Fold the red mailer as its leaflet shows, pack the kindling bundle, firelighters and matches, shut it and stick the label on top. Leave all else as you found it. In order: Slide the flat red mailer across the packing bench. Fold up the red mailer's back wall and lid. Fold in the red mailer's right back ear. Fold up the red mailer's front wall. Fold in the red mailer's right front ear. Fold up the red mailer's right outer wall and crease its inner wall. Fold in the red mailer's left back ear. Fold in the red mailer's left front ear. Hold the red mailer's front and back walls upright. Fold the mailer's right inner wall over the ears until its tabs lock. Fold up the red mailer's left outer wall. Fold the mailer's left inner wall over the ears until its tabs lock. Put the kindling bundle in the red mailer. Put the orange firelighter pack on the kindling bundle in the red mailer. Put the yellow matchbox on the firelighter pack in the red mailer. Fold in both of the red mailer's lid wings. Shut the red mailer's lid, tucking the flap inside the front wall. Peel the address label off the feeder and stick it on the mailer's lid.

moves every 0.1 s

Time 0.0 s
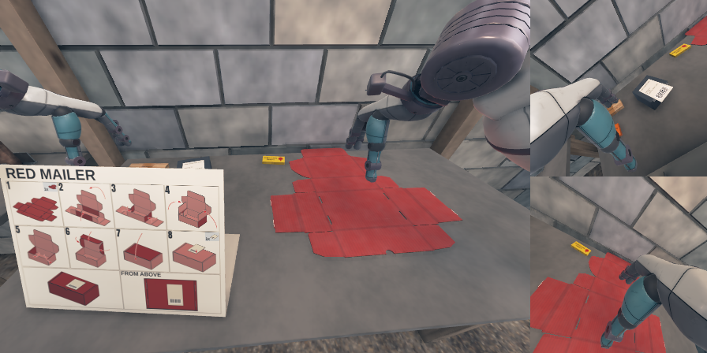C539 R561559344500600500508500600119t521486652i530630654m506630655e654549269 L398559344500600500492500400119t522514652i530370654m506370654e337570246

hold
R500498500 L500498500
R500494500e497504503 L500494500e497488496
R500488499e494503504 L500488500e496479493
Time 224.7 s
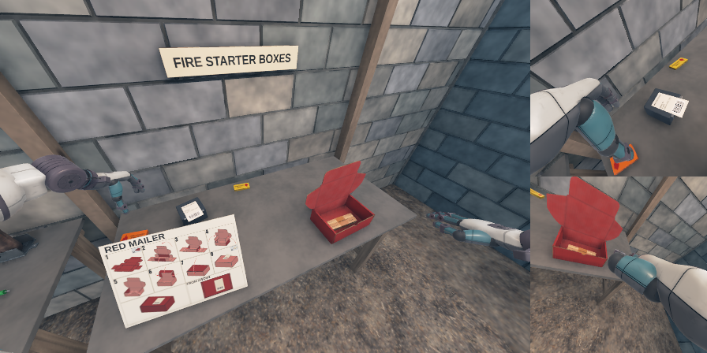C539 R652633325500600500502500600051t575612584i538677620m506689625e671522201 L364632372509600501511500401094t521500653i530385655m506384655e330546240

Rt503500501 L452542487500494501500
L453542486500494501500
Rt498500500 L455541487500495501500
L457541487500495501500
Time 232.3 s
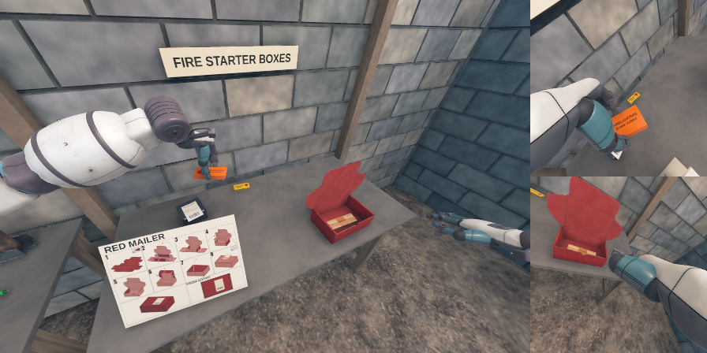C539 R652633325500600500502500600050t576612585i538677620m506689625e671522201 L453596379504600497500497400050t522479653i530408654m505408655e352565293

L565502495501502501500e538511543
Rt501500500 L565505494501502500500e541513541
Rt502500501 L565506494501502500500e544513540
Rt504500501 L564505494502502500500e547512538
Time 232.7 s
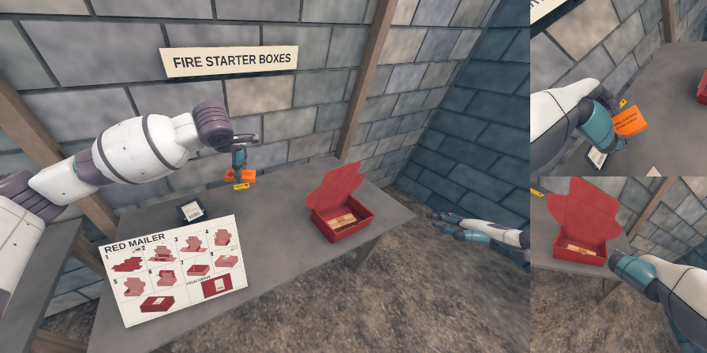C539 R652633325500600500502500600050t576612585i538677620m506689625e671522201 L481597377503600499497499400050t522479653i530408654m505408655e370570311

L564506494e549510536
Rt498500500 L565507494502502500500e552510533
Rt496500499 L565506494e554508530
Rt497500499 L565506494502502499500e556507528
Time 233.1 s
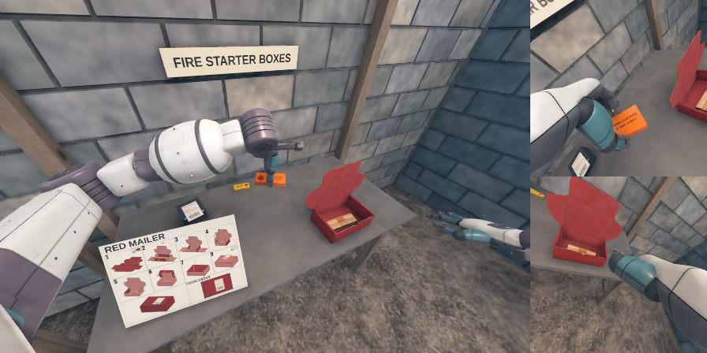C539 R652633325500600500502500600050t575612584i538677620m506689625e671522201 L509600376503600501495501400050t522479653i530408654m505408655e392574326

Rt500499500 L564506494e557506525
Rt502500500 L563508495501501500500e559507521
L564509496e560506517
Rt499500500 L563516498501500500500e559508513
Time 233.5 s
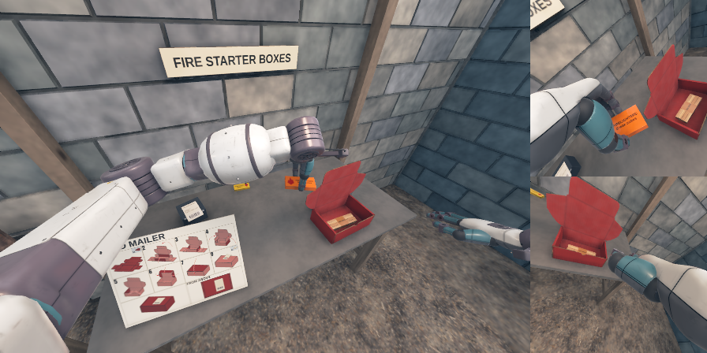C539 R652633325500600500502500600051t576612584i538677620m506689625e671522201 L536604374503600502494502400050t522479653i530408654m505409655e417576336

Rt498500500 L562521500502498499500e558510509
L559525502501497499500e557511505
Rt501500500 L557529505501496499500t500487498m501504499e555513501
Rt502500500 L554535508501495499500e553515498
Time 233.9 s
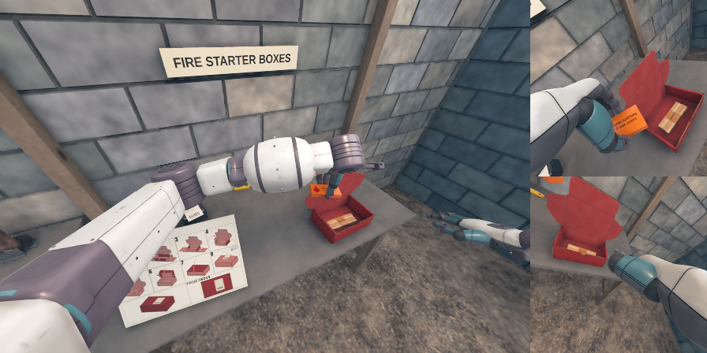C539 R652634325500600500502500600051t575612584i538677620m506689625e671522202 L561615376503600503499503400050t522479653i530408654m506408655e442581339

Rt504500501 L551538510500494498500e552516495
L547541511500493498500e550517491
Rt498500500 L545544513500492498500e549517488
L544546514500492498500e549506490
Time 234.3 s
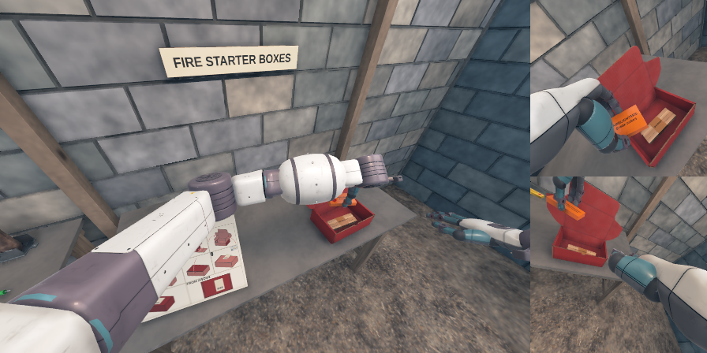C539 R652633325500600500502500600050t578612585i538677620m506689625e671522201 L579630380504600502508502400050t522479653i530408655m506408655e465587336

Rt497500499 L543548514500492498500e549501489
Rt500500499 L540546516500492498500e550505485
Rt502500500 L536547516500492498500e550512479
L526548516500494498500e541514478
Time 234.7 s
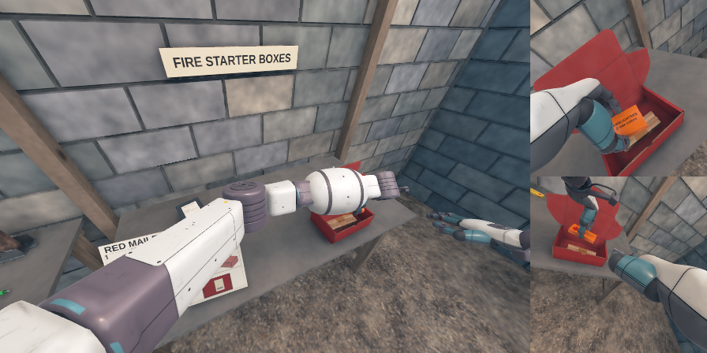C539 R652634325500600500502500600050t576612584i538677620m506689625e671522201 L599653387505600501521499402050t522479653i530408655m506408655e487589330

Rt499500500 L513546516501496498500e528514482
L502544515e516515486
L496541512e508515490
Rt501500500 L494534509e505514493
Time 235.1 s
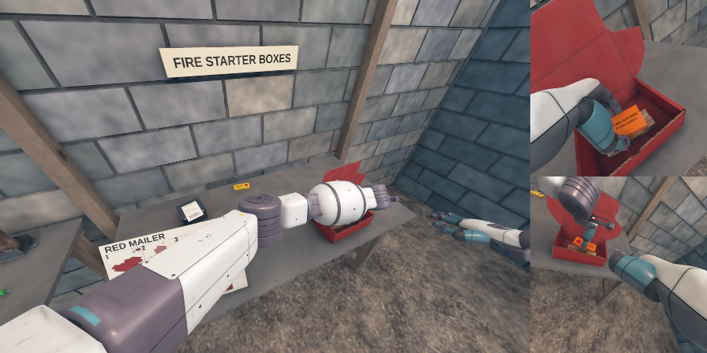C539 R652634325500600500502500600050t575612584i538677620m506689625e671522202 L601670393507600501523500403050t522479653i530408655m506408655e497595323

Rt502500501 L495529506e504511493
Rt503500501 L498526502e505510492
L499523501501500500500e506509492
Rt498500499 L499518500e505507494
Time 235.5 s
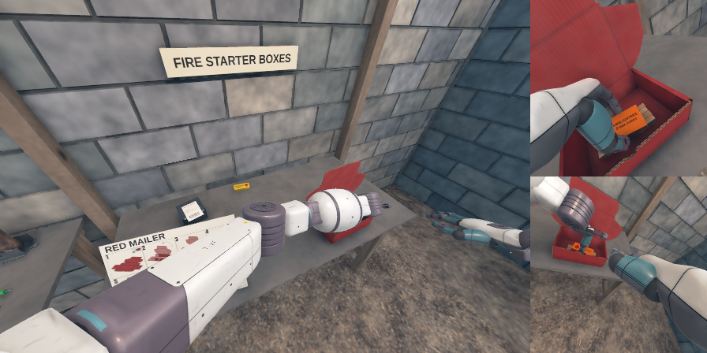C539 R652634325500600500502500600050t578612585i538677620m506689625e671522202 L600679394507600502524500403050t522479653i530408655m506408655e500599320

L499510500
hold
Rt500499500
Rt502500501
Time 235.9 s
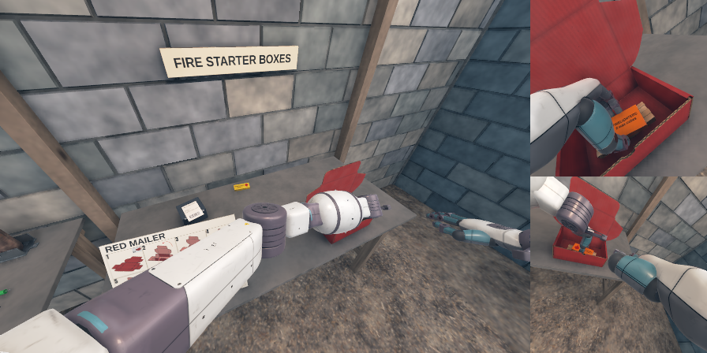C539 R652634325500600500502500600051t575612584i538677620m506689625e671522202 L600681394507600502523500403050t522479653i530408655m506408655e500599319

Lt501494500i500504500m500503500
Rt499500500 Lt501500500i500500501m500501500
Lt500501500i500499500m500499500
hold
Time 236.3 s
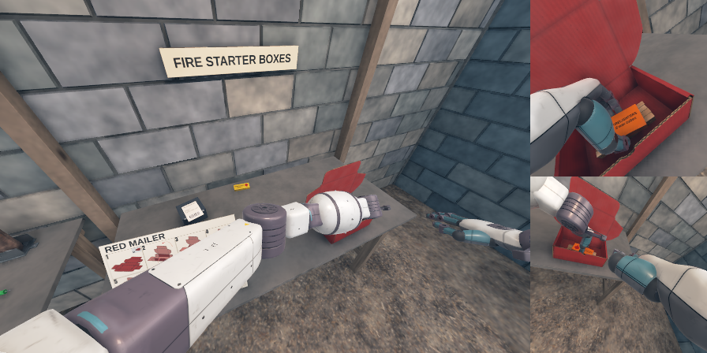C539 R652634325500600500502500600051t575612584i538677620m506689625e671522202 L600682394507600502524500403054t522481653i530407655m506407655e500599319

Rt501500500 Lt499500500i500499499m500499500
Rt502500500 Lt500501500i500499500m500498500
Rt503500501 Lt500504500i500494500m500494500
Lt500508500i500491500m500491500
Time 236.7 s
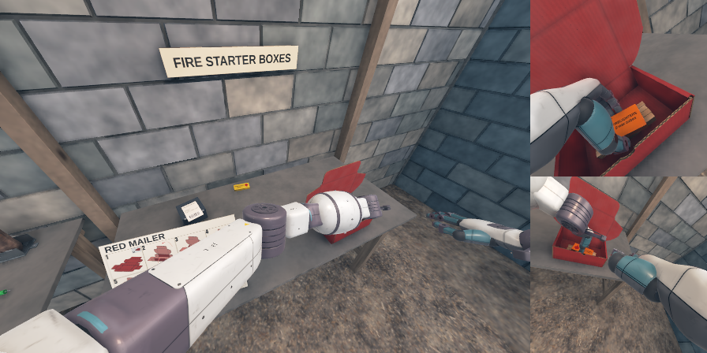C539 R652633325500600500502500600051t577612585i538677620m506689625e671522202 L600682394507600502524500403060t522483653i530403655m506403655e500599319

Rt498500500 Lt500510500i500489500m500489500
Lt500509500i500490500m500490500
Rt498500499 Lt500504500
hold
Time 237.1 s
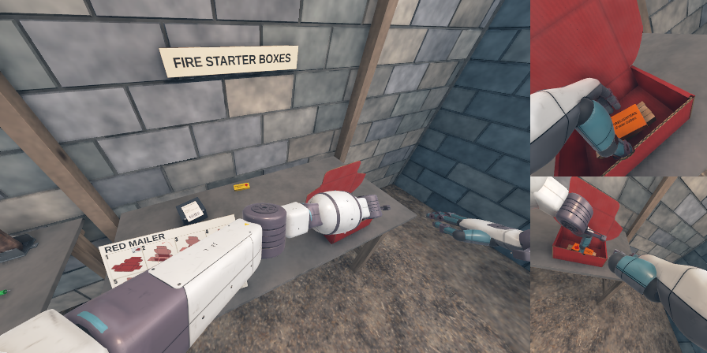C539 R652634325500600500502500600050t575612584i538677620m506689625e671522201 L600682394507600502524500403080t521493653i530392655m506392655e500599319

Rt502500500
hold
Rt499500500
hold
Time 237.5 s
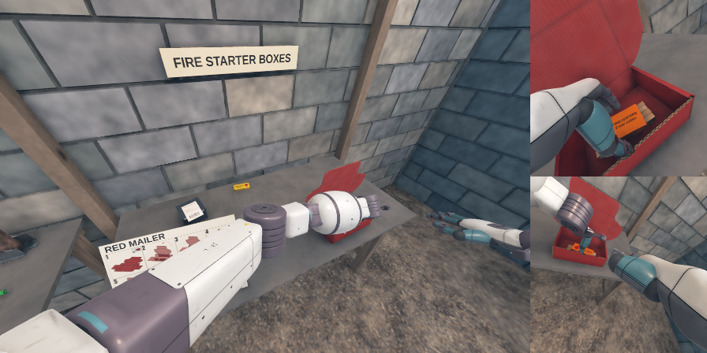C539 R652634325500600500502500600050t575612584i538677620m506689625e671522202 L600682394507600502524500403080t521492653i530392655m506392655e500599319

L500494500
Rt501500500 L500482500
Rt502500501 L501470499
Rt504500501 L502463495
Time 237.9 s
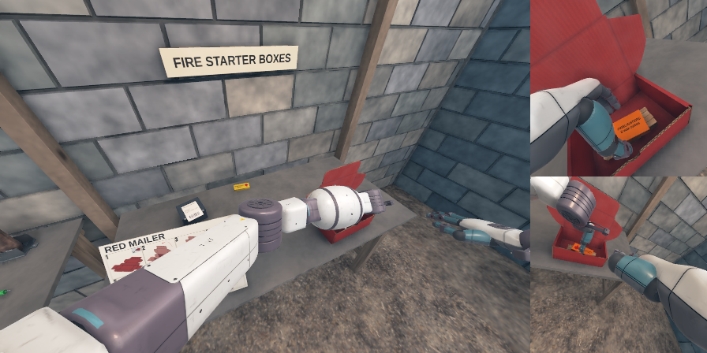C539 R652633325500600500502500600050t576612585i538677620m506689625e671522201 L600673394507600502524501403080t521492653i530392655m506392655e498597321

L499458489e485486515
Rt498500499 L490453485e473485520
L479452481499501500500e462488522
L468454479e454490521
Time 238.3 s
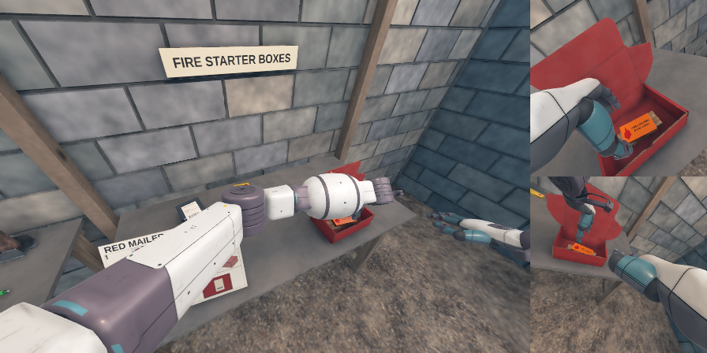C539 R652634325499600500502500600050t575613584i538677620m506689625e671522201 L594653386507600503523501403080t521492653i530392655m506391655e486592329

Rt500499500 L462454479499502499500e451479524
Rt502500501 L461454480e451471523
L460456480499502500500e454475518
Rt499500500 L459459481498502500500e455483513
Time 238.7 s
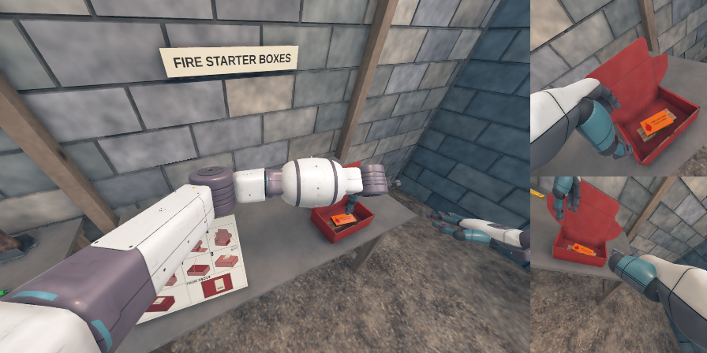C539 R652634325500600500502500600051t577612585i538677620m506689625e671522201 L578634378509600503520501402080t521492653i530392655m506391655e465583338

L455461487e453486510
L450463495498501500500e450486507
Rt501500500 L446473505499501500500e447488504
Rt502500500 L444482516e445490501
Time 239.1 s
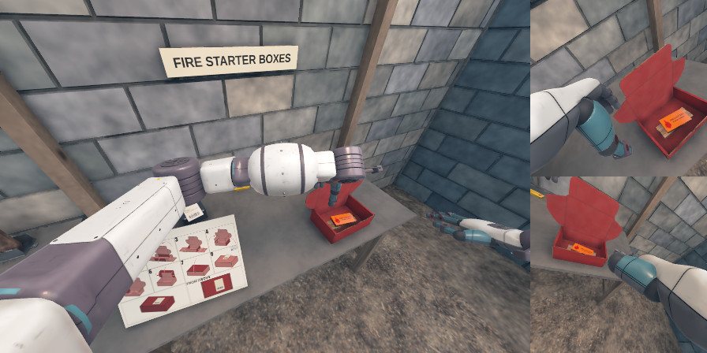C539 R652633325500600500502500600051t575612584i538677620m506689625e671522201 L557620376510599503519501402080t521492653i530392655m506391655e444577340

Rt503500501 L445494527499500500500e447494497
L449503535499499499500e452497494
Rt498500500 L453511539
Rt497500499 L456517542499499500500e466511490
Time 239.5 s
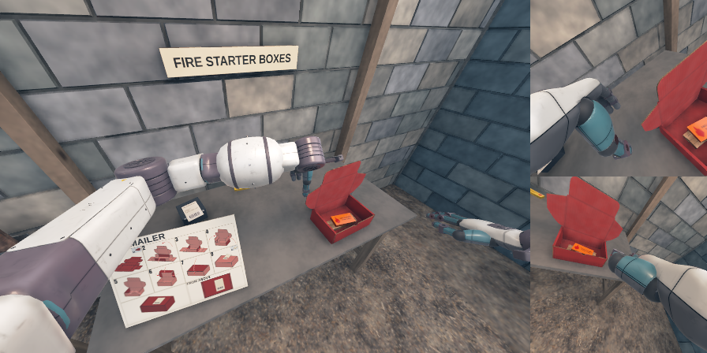C539 R652634325500600500502500600051t576612585i538677620m506689625e671522202 L535622391511599502520499402080t521492653i530392655m506391655e423576338

Rt498500499 L458518544
L459519543500498500500
Rt502500500 L458518543501498499500
L457520542e477502492
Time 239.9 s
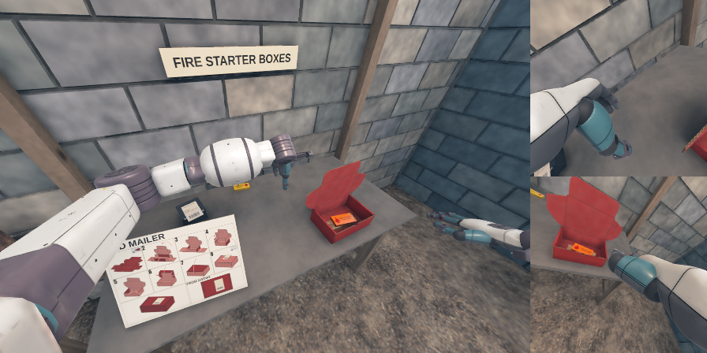C539 R652633325500600500502500600051t576612584i538677620m506689625e671522201 L517630409512599501521499402080t521492653i530392655m506391655e412580333

Rt499500500 L457521541501499499500e479501492
L457520540501498499500e482502493
L455521539e484504493
Rt501500500 L455522537501498500500e486505493
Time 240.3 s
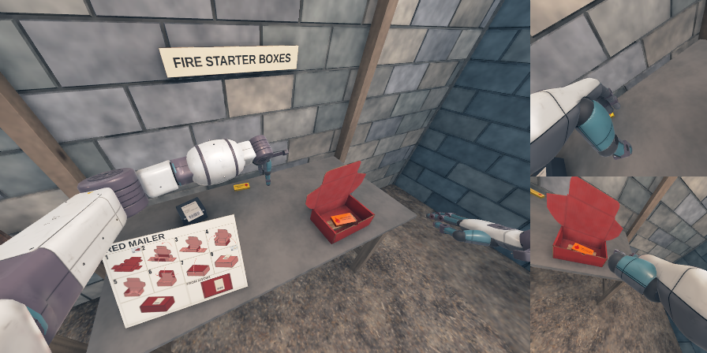C539 R652634325500600500502500600051t574612584i538677620m506689625e671522201 L501638424512599501523498403080t521492653i530392655m506391655e404581330

Rt502500500 L453522536e488504493
Rt503500501 L453522535501498499500e489504493
L452523534501498499500e490505494
Rt498500500 L452524532501498500500e493506495
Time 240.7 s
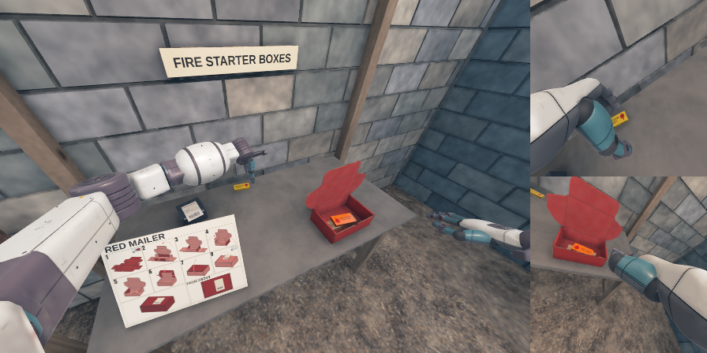C539 R652634325500600500502500600051t578612585i538677620m506689625e671522201 L478649440513599502526498403080t521492653i530392655m506391655e400582328

L453525531502498500500e496506496
Rt498500499 L454523530502498500500e499505497
L458527526501498500500e503507498
Rt502500500 L467532521e507511500
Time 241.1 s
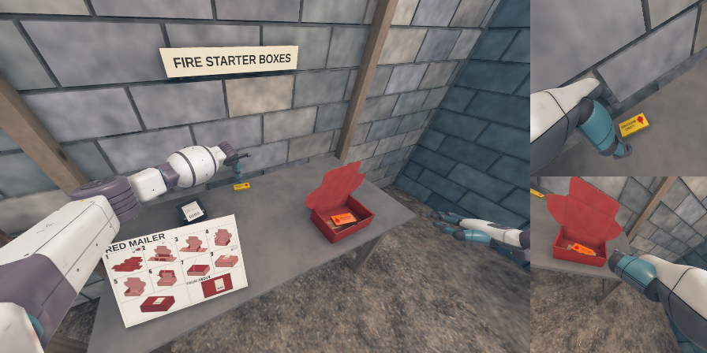C539 R652633325500600500502500600051t575612584i538677620m506689625e671522202 L459660452513599503528499404080t521492653i530392655m506391655e400585327

L479535514501499500500e510513500
Rt499500500 L491535507e512515499
L499526503e510511499
L502514499
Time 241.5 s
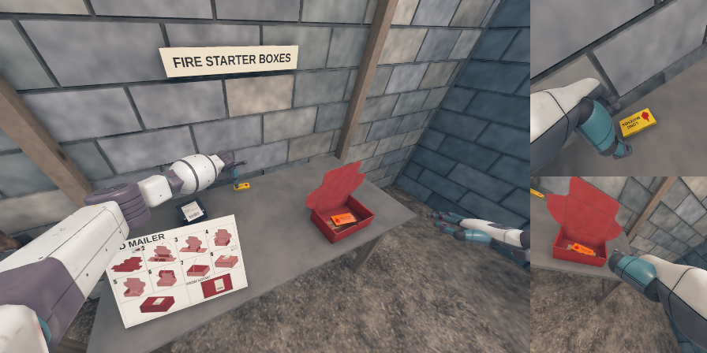C539 R652633325500600500502500600050t575612584i538677620m506689625e671522201 L455672455513599503529499404080t521492653i530392655m506391655e404590327

Rt501500500
Rt502500501 L500498500
Rt504500501
hold
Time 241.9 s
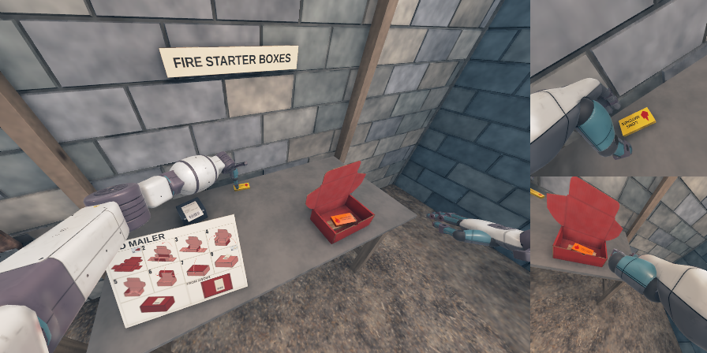C539 R652633325500600500502500600050t577612585i538677620m506689625e671522201 L455672455513599504529500404080t521492653i530392655m506391655e404590327

Rt498500499
hold
L501501501t500497500i500502500m500502500
Rt500499500 L507508508t500494500i500505500m500505500
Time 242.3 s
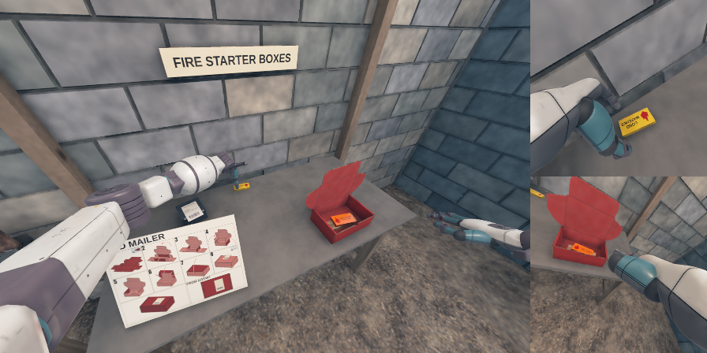C539 R652633325500600500502500600050t575613584i538677620m506689625e671522201 L455672455513599504529500404078t521491653i530393655m506392655e405590327

Rt502500501 L513516515500501500500
L516521517t500496500i500505500m500505500
Rt499500500 L514522516t500497500i500502500m500501499
L509522510t499500500m500501500
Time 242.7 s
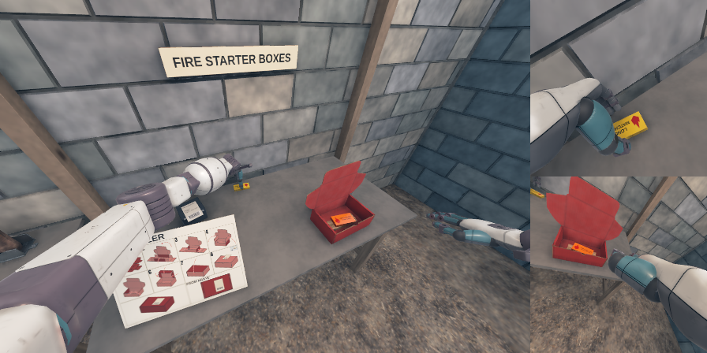C539 R652634325500600500502500600050t576612585i538677620m506689625e671522201 L461681462513599503528499404068t522486653i530398655m506397654e419593330

L503522504t500499500i500502500m500501500
Rt501500500 L500521501t500495500i500504500m500503500
Rt502500500 L500520500t500499500i500501500m500501500
Rt503500501 L500513500t500501500i500499500
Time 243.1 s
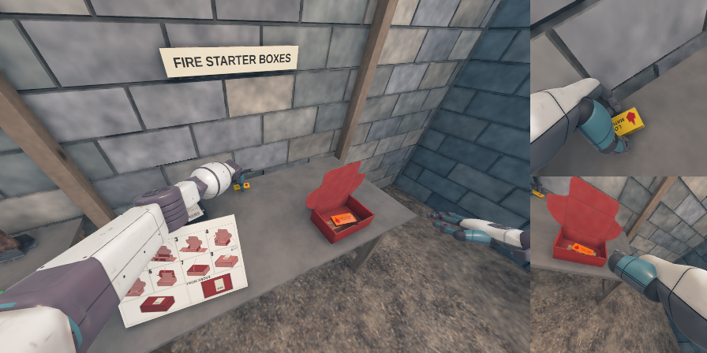C539 R652633325500600500502500600051t576612584i538677620m506689625e671522202 L461688464513599504528501404063t522484653i530400655m506400653e429597332

L500508499m499498501
Rt498500500
Rt497500499
Rt498500499 Lt500499500i500502500m500500501
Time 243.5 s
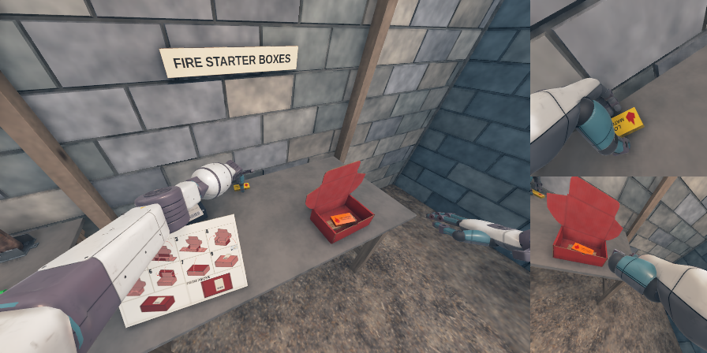C539 R652634325500600500502500600051t575612584i538677620m506689625e671522202 L461688464512599505528501404065t521484653i530399655m506400653e429597332

L499503499t500495500i500505500m500504501
Rt502500500 L499500499499500499500
Li500505500
Rt499500500 L500500500t500496500i500505500m500504501
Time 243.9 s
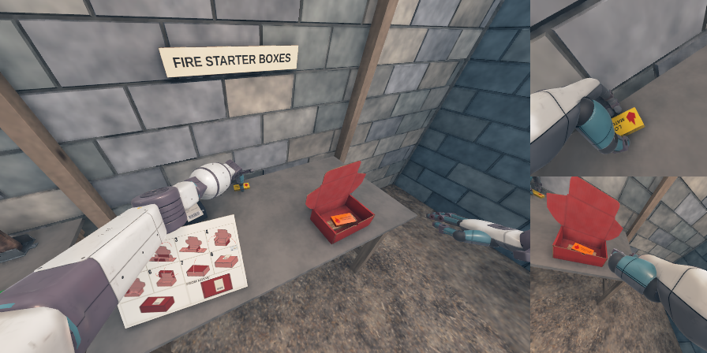C539 R652634325500600500502500600051t576612584i538677620m506689625e671522201 L461688463512599505527501404057t521480653i530404655m506401654e427597331

Lt500496500i500505500m500504500
Li500505500m500505500
Rt501500500 Lt500496500i500505500m500505500
Rt502500501 Lt500496500i500505500m500505500
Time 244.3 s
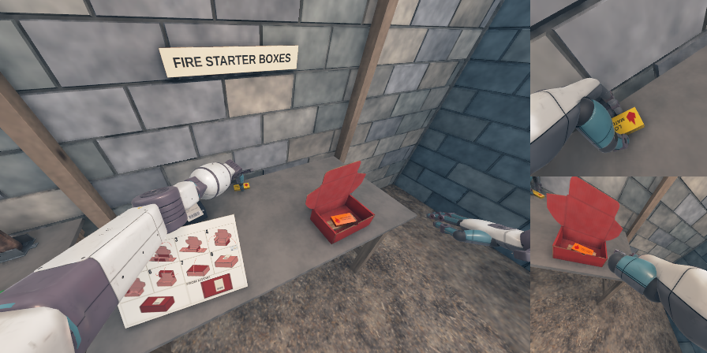C539 R652633325500600500502500600051t575612584i538677620m506689625e671522201 L461688463513599504528501404048t521476653i530410655m506406654e427597331

Rt503500501 Lt500501500i500501500m500504500
Lm499505500
Rt498500499 L500500499
Lm500504500
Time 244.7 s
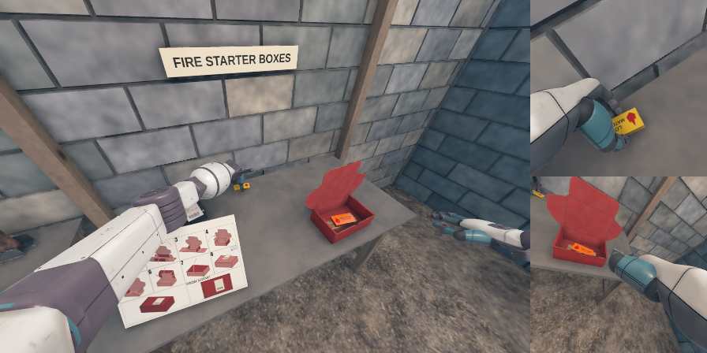C539 R652633325500600500502500600050t576612585i538677620m506689625e671522201 L461688463513599504528500404047t521478653i530410655m505411654e427597331

Lm500501500
Rt501500500 L500499500t500494500i500503500
Rt502500501 L500492500t501489499i500506499m500501500
Rt504500501 L500484500t501486498i500508498m500503499e489490502
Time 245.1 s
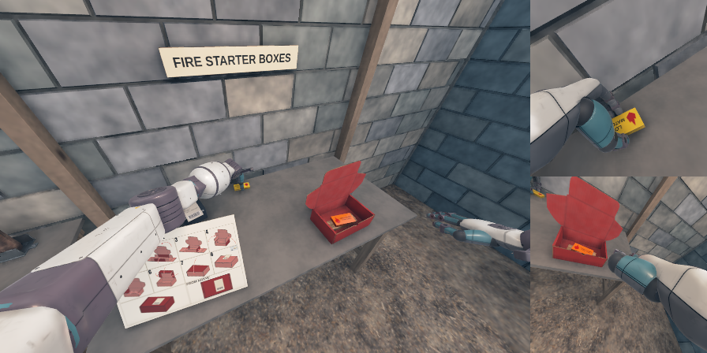C539 R652633325500600500502500600050t576612585i538677620m506689625e671522201 L461685463513599504528500404044t522476654i530411655m506411655e426596331

L499476500t501489498m500504499
Rt498500500 L500470500t500488498i499509499m500506499
Rt496500499 L500464499i499509499
Rt497500499 L500457500
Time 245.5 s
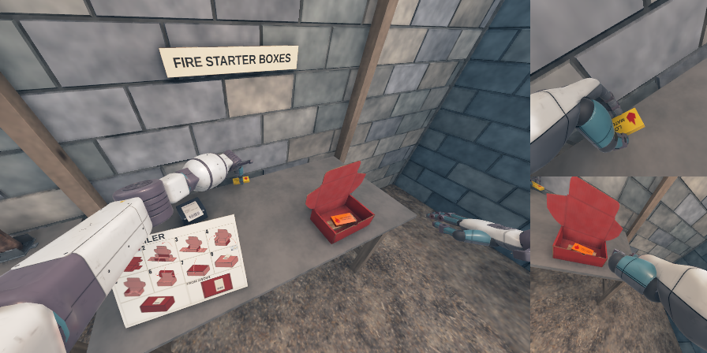C539 R652633325500600500502500600050t576613585i538677620m506689625e671522201 L461674463513599504528501404042t521475653i530412655m505412655e418591332

Rt500499500 L500460500
Rt502500500 L500470500
L501484500
Rt499500500 L500495500
